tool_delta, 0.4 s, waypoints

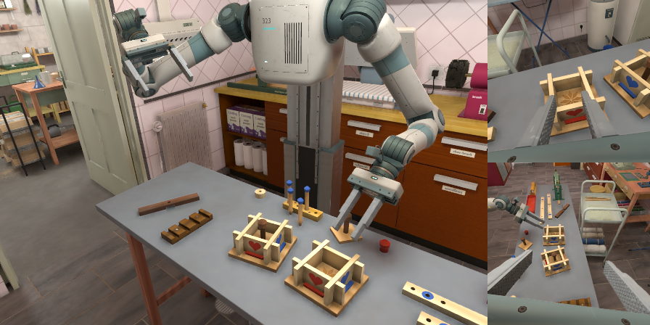R -229 189 954, 51 62 -60, -81 11 -58, 128. L 228 539 692, -63 60 -50, -62 0 78, 45. Base. Camera 1491, -3 43 90, 100 7 0

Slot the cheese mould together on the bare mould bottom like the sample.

R500501500500500500500 L399582398482498514500
